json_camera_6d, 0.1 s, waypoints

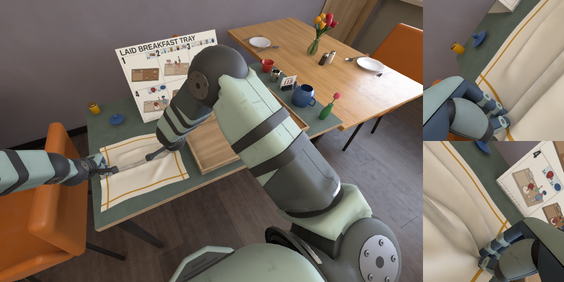R -157 31 714, 1 60 80, -37 -74 56, 0, tips 12 30 104, 19 40 105, 5 39 106, -10 38 102. L -383 108 658, -1 59 81, 39 74 -54, 0, tips 13 -29 104, 18 -39 104, 4 -38 104, -10 -38 103. Base. Head -26 53. Camera 604, 0 -60 -80
{"right": {"position": [-0.157, 0.031, 0.714], "rotation": [-0.928, 0.301, -0.218, -0.371, -0.743, 0.557], "gripper": 0.000, "thumb": [0.012, 0.030, 0.104], "index": [0.019, 0.040, 0.105], "middle": [0.005, 0.039, 0.106], "ring": [-0.010, 0.038, 0.102]}, "left": {"position": [-0.383, 0.108, 0.658], "rotation": [0.920, -0.311, 0.237, 0.391, 0.743, -0.544], "gripper": 0.000, "thumb": [0.013, -0.029, 0.104], "index": [0.018, -0.039, 0.104], "middle": [0.004, -0.038, 0.104], "ring": [-0.010, -0.038, 0.103]}, "base": [0.000, 0.000, 0.000], "head": [-0.457, 0.926]}

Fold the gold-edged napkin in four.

{"right": {"position": [-0.156, 0.022, 0.700], "rotation": [-0.928, 0.303, -0.217, -0.372, -0.741, 0.559], "gripper": 0.000, "thumb": [0.015, 0.051, 0.095], "index": [0.016, 0.029, 0.100], "middle": [0.004, 0.031, 0.101], "ring": [-0.010, 0.039, 0.103]}, "left": {"position": [-0.384, 0.097, 0.642], "rotation": [0.920, -0.311, 0.238, 0.391, 0.743, -0.543], "gripper": 0.000, "thumb": [0.015, -0.050, 0.096], "index": [0.015, -0.026, 0.098], "middle": [0.004, -0.033, 0.102], "ring": [-0.010, -0.039, 0.102]}, "base": [0.000, 0.000, 0.000], "head": [-0.457, 0.926]}
